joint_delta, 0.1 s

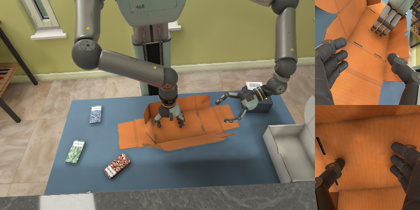R joints 78 9 -108 89 -69 -11 79, 450 5 20, -1 1 -100, -1 100 1, 79, tips 0 -49 145, 23 47 147, 0 48 147, -23 49 147. L joints 56 65 -87 86 -36 46 145, 483 242 97, 2 -88 -47, -87 -25 42, 69, tips 0 45 145, 23 -42 146, 0 -42 146, -23 -43 147. Torso joints 802. Base. Camera 1023 -93 858, -64 5 -77, 15 99 -6

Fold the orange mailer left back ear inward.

R498509499503504501494499t500501500i500500500m500500500r500502500 L500499500499499500500501t500500500i500500500m500500500r500500500 B500500500
